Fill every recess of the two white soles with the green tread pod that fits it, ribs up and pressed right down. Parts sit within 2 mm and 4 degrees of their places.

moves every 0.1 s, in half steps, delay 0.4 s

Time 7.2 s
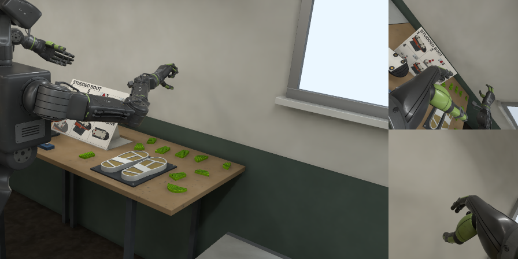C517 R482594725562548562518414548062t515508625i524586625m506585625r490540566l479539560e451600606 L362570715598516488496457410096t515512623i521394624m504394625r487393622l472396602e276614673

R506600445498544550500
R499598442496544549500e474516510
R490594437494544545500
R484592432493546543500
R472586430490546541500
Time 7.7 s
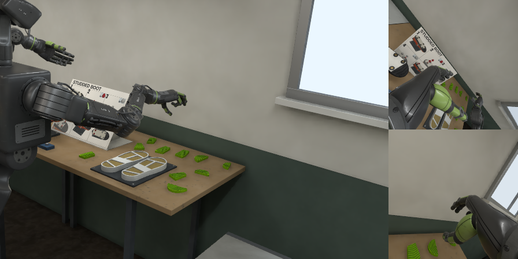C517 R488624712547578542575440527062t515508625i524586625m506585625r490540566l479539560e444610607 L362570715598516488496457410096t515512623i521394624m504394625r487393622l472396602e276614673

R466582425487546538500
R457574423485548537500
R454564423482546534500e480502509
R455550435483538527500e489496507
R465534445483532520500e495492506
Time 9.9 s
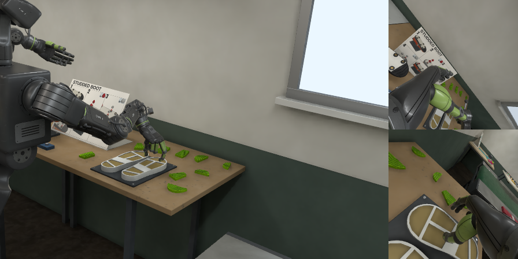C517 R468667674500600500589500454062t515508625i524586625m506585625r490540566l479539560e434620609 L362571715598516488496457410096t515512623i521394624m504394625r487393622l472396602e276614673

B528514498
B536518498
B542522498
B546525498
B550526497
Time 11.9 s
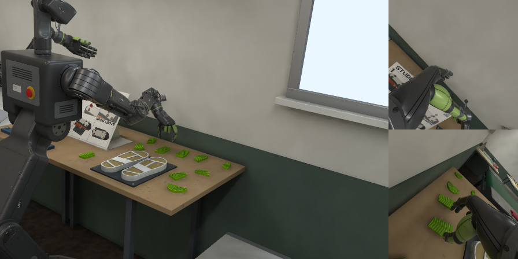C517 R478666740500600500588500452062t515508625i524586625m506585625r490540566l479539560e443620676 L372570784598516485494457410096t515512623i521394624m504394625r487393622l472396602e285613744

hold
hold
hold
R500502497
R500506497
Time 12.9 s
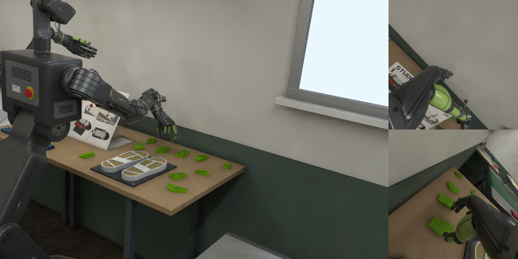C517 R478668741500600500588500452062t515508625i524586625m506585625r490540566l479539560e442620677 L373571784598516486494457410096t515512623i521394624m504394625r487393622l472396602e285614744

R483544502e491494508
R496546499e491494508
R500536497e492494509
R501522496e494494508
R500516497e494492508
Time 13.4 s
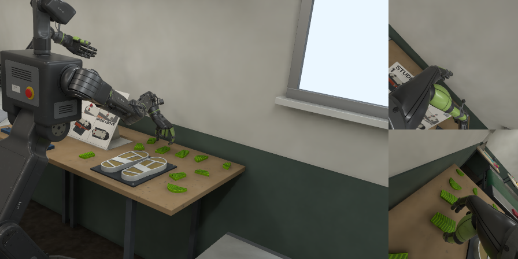C517 R475673741500600500588500452062t515508625i524586625m506585625r490540566l479539560e441620677 L372570784598516486494457410096t515512623i521394624m504394625r487393622l472396602e285614744

R500518497e492490506
R500512497
R500510497m501501500
R498512496
R498516496
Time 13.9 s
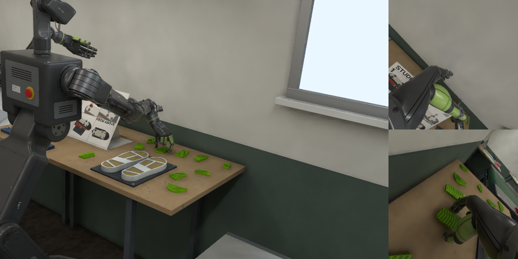C517 R475682741500600500588500452062t515508625i524586625m506585625r490540566l479539560e439619679 L373571784598516486494457410096t515512623i521394624m504394625r487393622l472396602e285614744

Rm501501501
Ri501499500
hold
Rt501499500
R499514494
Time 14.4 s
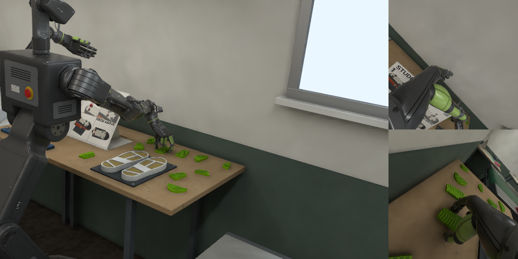C517 R475682742501600500588499452062t514509624i523586625m506585625r490540566l479539560e438618680 L372570784598516486494457410096t515512623i521394624m504394625r487393622l472396602e286614744

R498504493e512504492
R498494493e519502487
R498494493
Rm500501501
hold
Rm499500500
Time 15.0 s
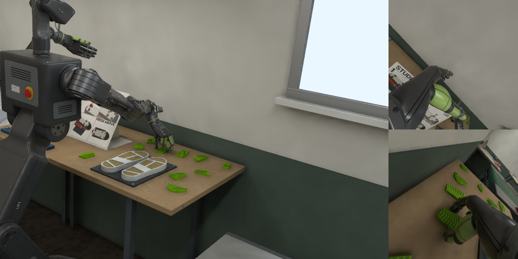C517 R475682741501600500588499452062t515508624i524585625m507585625r490540566l479539560e439618680 L373571784598516486494457410096t515512623i521394624m504394625r487393622l472396602e286614744

R501496496
hold
Rt500512500i499488500m500488499
hold
Rt500512500i500488500m500488500
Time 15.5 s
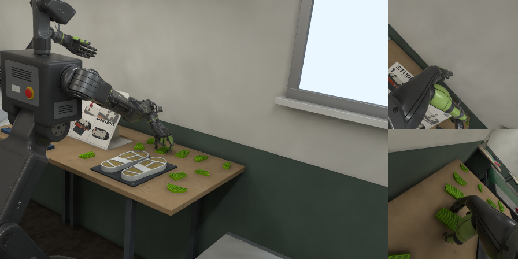C517 R474682741500600500588500452063t515508624i524585625m506586626r490540566l479539560e441618678 L372570784598516486494457410096t515512623i521394624m504394625r487393622l472396602e285614744

Rt500508500i500495500m500495500
Rt500498500i501500500m501500500
Rt500504499i500497499m500497499r500500499l500500499
Rt501511498i499494499m500494498r500500497l500500497
Rt501517497i499492499m499492498l501500497
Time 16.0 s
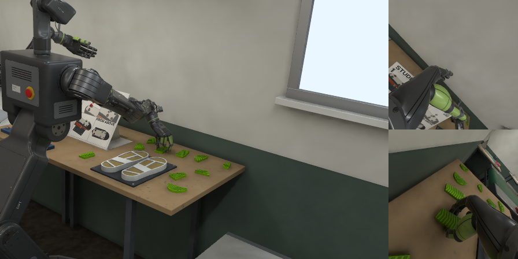C517 R475682741500600500588500452040t515519625i524573626m506574626r490540566l479539560e441618678 L373570784598516486494457410096t515512623i521394624m504394625r487393622l472396602e285614744

Rt501516497i499493499r500500497
R500494497t501518496i499491498m500491497r500500497l501501498
R500484497i499490498l501501498
R500464497m500490497r500500497l500500498
R501448496r500500497l500500498
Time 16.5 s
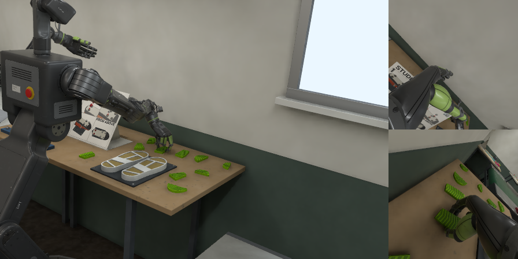C517 R475682741500600500588500452038t515520624i524572625m506573625r490540563l479539557e441618678 L373571784598516486494457410096t515512623i521394624m504394625r487393622l472396602e285614744

R501440496
R499452494i499491498m499491498r500501497l500501498
R501476496
R500494497
Rr500501499l500501499
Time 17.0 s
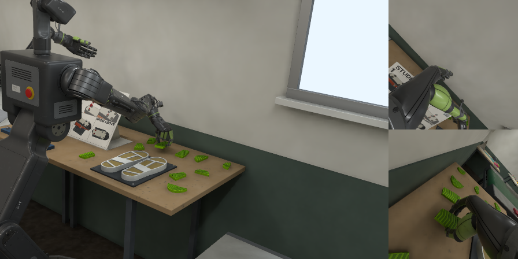C517 R475673741500600500588500452037t515520624i524571625m507573625r490540559l479540554e444618677 L373570784598516486494457410096t515512623i521394624m504394625r487393622l472396602e285614744

hold
hold
R500496490500484500500r499502499
R500494482500466500500
R502492473502450501500e556528435
R500490469503436500500e567522423
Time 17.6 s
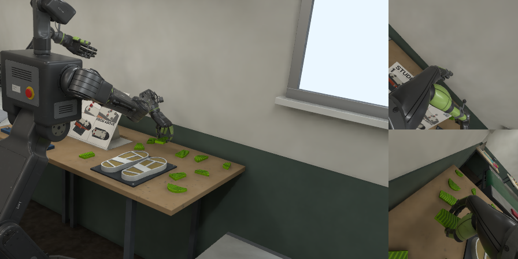C517 R475669741500600500588500452037t515520624i524571625m506573625r490541557l478542551e446616676 L373571784598516486494457410096t515512623i521394624m504394625r487393622l472396602e285614744

R499490463501426498500e568514411
R499490460500420500500e567506407
R499488460500418500500e562496403
R498490459500420500500e556486404
R499488457500418500500
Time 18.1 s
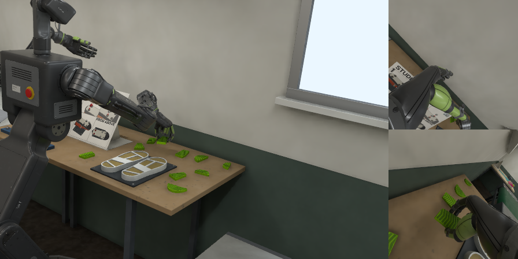C517 R474668736500600500599500487037t515520624i524571625m506573625r490543556l478542551e457622662 L373570784598516485494457410096t515512623i521394624m504394625r487393622l472396602e285614744

R499490455502418501500
R498490452502418501500
R498490452503420500500
R498492449502418501500
R498492449500420500500
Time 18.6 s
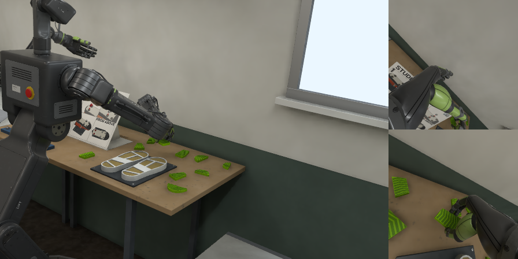C517 R473666725500600499580500560037t515520624i524571625m506573625r490543556l478542551e473620636 L373570784598516485494457410096t515512623i521394624m504394625r487393622l472396602e285614744

R499492448501424498500e516450449
R499496448502428501500e513454459
R501498446502430501500
R499500439500430500500
R498502431500428500500
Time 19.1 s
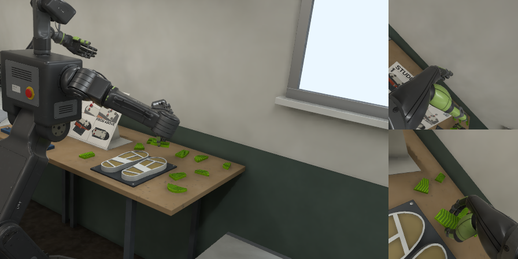C517 R472664711500600500514500599037t515520624i524571625m506573625r490543556l478542551e481610612 L373570784598516486494457410096t515512623i521394624m504394625r487393622l472396602e285614744

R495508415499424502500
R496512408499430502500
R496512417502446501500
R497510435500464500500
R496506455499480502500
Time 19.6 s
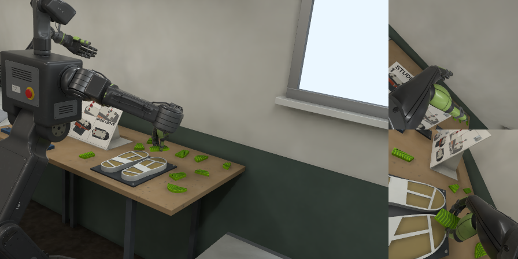C517 R471665695501600500447500585037t515520624i524571625m506573625r490543556l478542551e482602602 L373570784598516486494457410096t515512623i521394624m504394625r487393622l472396602e285614744

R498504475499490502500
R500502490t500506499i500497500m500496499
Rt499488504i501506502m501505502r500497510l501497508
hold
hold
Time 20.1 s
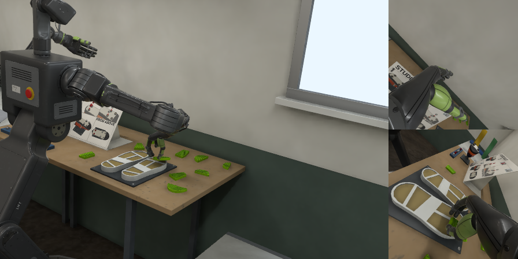C517 R469668675500600501416499554018t516533622i523565624m506566623r490543556l478542551e481599593 L373570784598516486494457410096t515512623i521394624m504394625r487393622l472396602e285614744

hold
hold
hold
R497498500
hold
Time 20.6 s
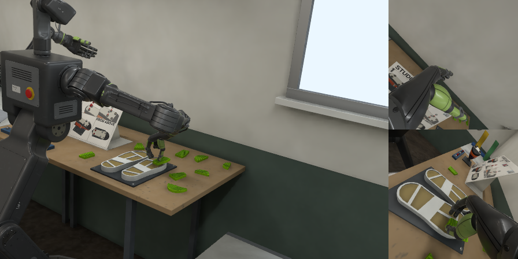C517 R469668673499600501415499552028t515525625i524568625m507569625r490540565l479539559e481599593 L373570784598516486494457410096t515512623i521394624m504394625r487393622l472396602e285614744

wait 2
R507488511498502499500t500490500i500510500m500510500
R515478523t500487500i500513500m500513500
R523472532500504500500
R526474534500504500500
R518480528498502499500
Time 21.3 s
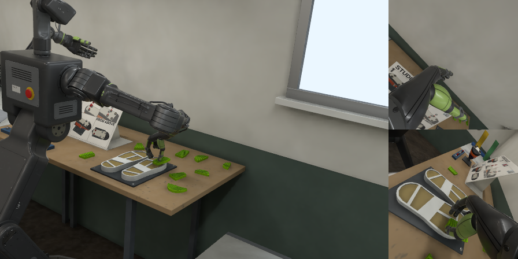C517 R469668674499600501415499552030t515524625i524569625m507569625r490540566l479539559e481600593 L373570784598516486494457410096t515512623i521394624m504394625r487393622l472396602e285614744

R512488517498502499500
R505494507
hold
R498498499
hold
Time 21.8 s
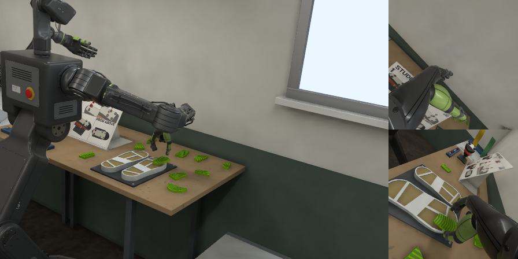C517 R475663682500600499416500554055t515512625i524582625m507582625r490540566l479539559e482601600 L373570784598516486494457410096t515512623i521394624m504394625r487393622l472396602e285614744

hold
R496522502499500494500
R495546503499500492500e500508513
R496550502
R501540498500500497500
R500530497
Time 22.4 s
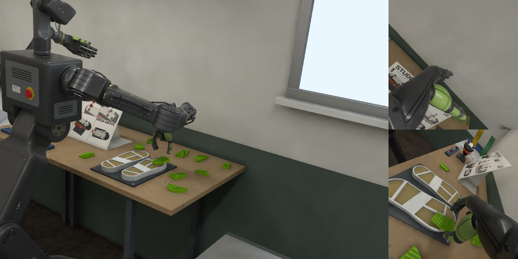C517 R476662683500600499417500555055t515511625i524582625m507582625r490540566l479539559e482601601 L373570784598516486494457410096t515512623i521394624m504394625r487393622l472396602e285614744

R498518499
hold
hold
Ri500501500
R500502497
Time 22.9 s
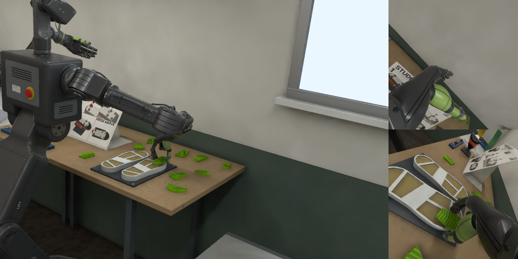C517 R476674683504600498417504555055t515511625i524582625m507582625r490540566l479539559e482605604 L373570784598516486494457410096t515512623i521394624m504394625r487393622l472396602e285614744

Rt500507499i500494500m500494500
Rt500512499i500488500m500488500
Rt500512500m500488500
Rt500501500i499500500m500501500
Rt500503499i499501499m500502499r500500499l500501499
Rt500504499m499501499r500500497l500500498
R500500497t500503499l501500497
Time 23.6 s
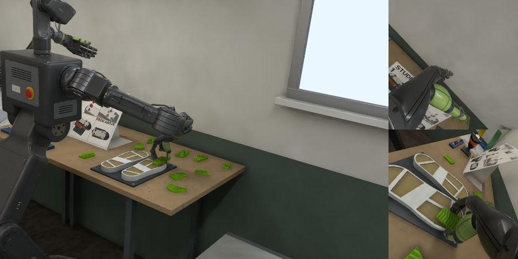C517 R475675684504600499417504555045t515517624i524578625m507577625r490540566l479539559e482605604 L373570784598516486494457410096t515512623i521394624m504394625r487393622l472396602e285614744

R500498497t500505499i500496500m500495499r500501497l501500498
R500494497t500506499i500495500l500501498
R500480497t500506499i500494500m500495499r500501498
R498464499t500508499m500494499r500501498l500501498
R498454499t501510499i500495500m500494499r500501498
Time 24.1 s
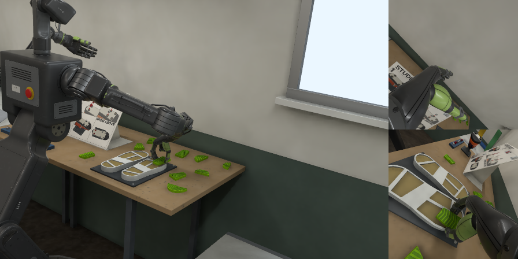C517 R475675683504600498417504555040t515521624i523576625m506576625r490540563l479539557e482605604 L373570784598516486494457410096t515512623i521394624m504394625r487393622l472396602e285614744

R498454499t501512498i500494499m500493499r500501498l500501498
R498470499t501514498i499494499r500501498
Rt501512498i499494499r500501497l500501498
hold
Rr500501498l500500498
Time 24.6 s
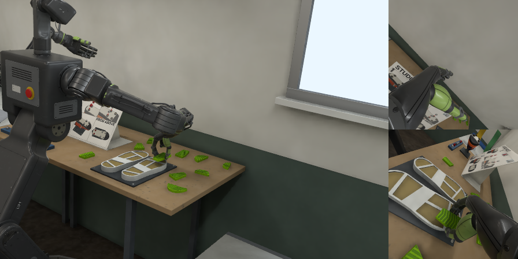C517 R476669683504600499417504555038t515521624i524574625m507574625r490541560l478540554e482603602 L373570784598516486494457410096t515512623i521394624m504394625r487393622l472396602e285614744

R498498496
R490498481502498501500
R482500465502496504500
R479508454502494504500
R476514451501494506500
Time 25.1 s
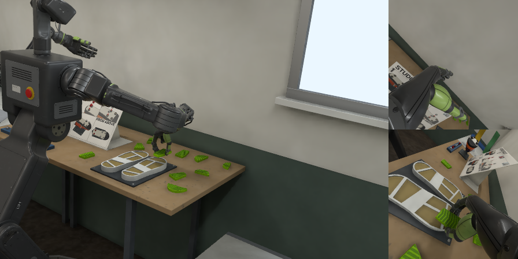C517 R476665683504600498417504555038t515521624i523573625m507574625r490543557l478542552e482602602 L373570784598516486494457410096t515512623i521394624m504394625r487393622l472396602e285614744

R479512462501494506500
R488508477
R496504489
R498500496
hold
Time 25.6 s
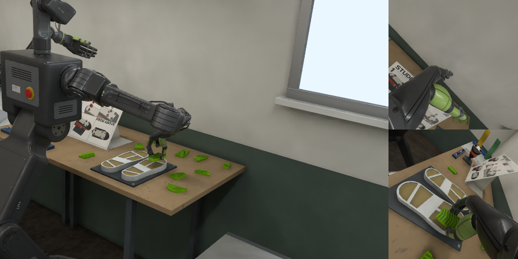C517 R470667673500600500414501551038t515521624i523573625m507574625r490543556l478541551e481599594 L373570784598516486494457410096t515512623i521394624m504394625r487393622l472396602e285614744

hold
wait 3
R500510497
R499520494499498502500
R500520497
R499514502
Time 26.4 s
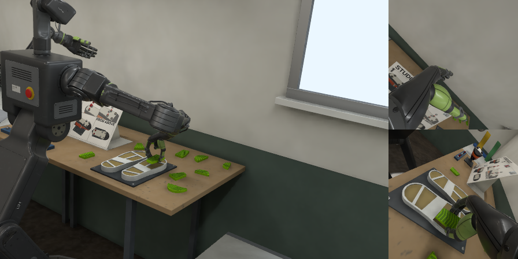C517 R469668671499600500414500550038t515521624i523573625m507574625r490543556l478541551e480599592 L373570784598516486494457410096t515512623i521394624m504394625r487393622l472396602e285614744

R496510505
R496508505
R498508506
R498510506
R497508503
